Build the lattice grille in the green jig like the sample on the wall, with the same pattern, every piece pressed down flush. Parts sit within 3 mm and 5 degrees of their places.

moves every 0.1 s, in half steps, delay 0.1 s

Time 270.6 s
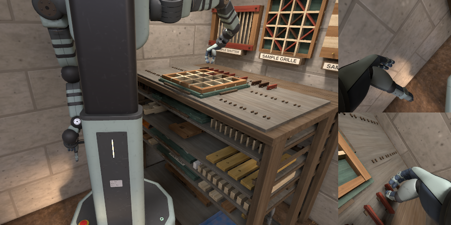C524 R564559586499600500431499573016t513525605i520554605m506553606r492534555e551475519 L375665482495600507551509414080t513510603i518411604m503411605r489410602e386558485

R529528529501520498500
R515526517500512500500
R505522504500506500500
R500512500
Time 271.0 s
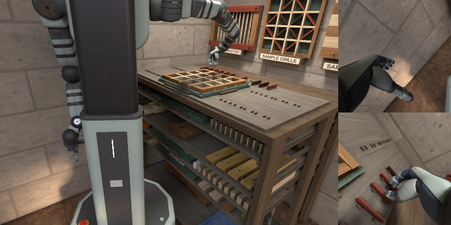C524 R570565592500600500441500581016t513525605i520554605m506553606r492534555e551488520 L375665482495600507551509414080t513510603i518411604m503411605r489410602e386558485

hold
hold
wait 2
R502502494501500498500
R506510492501502498500
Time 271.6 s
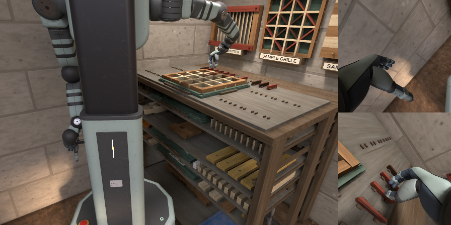C524 R570566592500600500441500581016t513525605i520554605m506553606r492534555e551490520 L375665482495600507551509414080t513510603i518411604m503411605r489410602e386558485

R506520492501502498500
R502526494501502498500t500502500i500498500m500497500
R500524496t500505500i500495500m500494500
R497516497t500505500i500495500m500494500
